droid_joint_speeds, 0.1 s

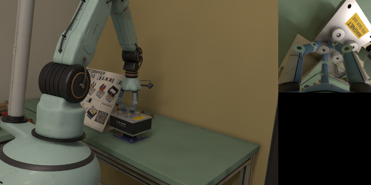R joints -17 18 117 -4 36 -169, 392 124 125, 1 1 -100, -99 -16 -1, 25, tips 0 -20 147, 14 7 147, -23 14 147. Torso joints 268. Base. Camera -477 -728 472, 72 66 -22, 68 -73 5

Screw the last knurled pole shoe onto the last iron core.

[0.01, 0.01, 0.00, 0.00, -0.01, 0.41, 0.93, 0.000, 0.036, -0.021, -0.040, -0.020, -0.035, 0.057, -0.030, -0.024, 0.000, 0.000, 0.000, 0.00]
